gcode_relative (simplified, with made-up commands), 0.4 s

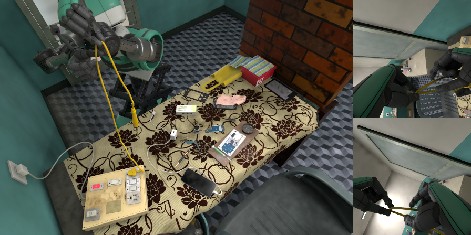R 479 322 569, -16 91 39, 99 17 1, 8, tips 15 30 125, 15 63 126, 7 43 74, -10 40 66, -21 39 60. L 468 350 628, -10 57 -82, -99 -17 1, 0, tips 16 -38 126, 17 -54 126, 6 -45 62, -10 -43 56, -22 -42 51. Camera 799 755 937, -50 -30 -81, -44 90 -7

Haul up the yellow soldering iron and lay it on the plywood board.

T1 G91 G1 X-0.6 Y2.8 Z0.3 A0.0 B0.0 C0.0 S0.0
T1 M100 (thumb) 0.1 5.9 0.0
T1 M100 (index) 1.8 -6.6 0.2
